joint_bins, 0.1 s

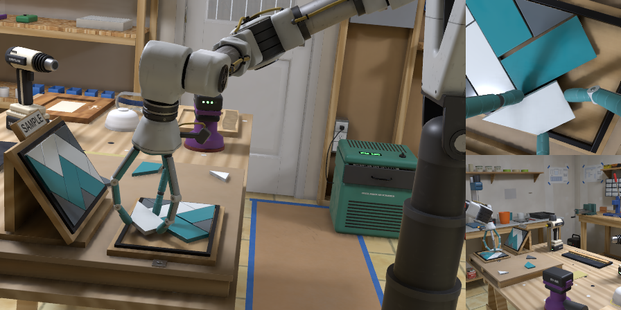R joints 60 12 -84 90 55 -96 4, 542 38 81, 6 -13 -99, 30 95 -11, 56, tips 0 -33 199, 30 17 199, -31 17 199. Torso joints 488. Base. Camera 450 1139 534, -4 -96 -28, -100 2 9

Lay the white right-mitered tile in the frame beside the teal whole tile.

127 127 128 127 127 129 128 60 128 128 128 128 128 128 128 128 128 128 128 128 128
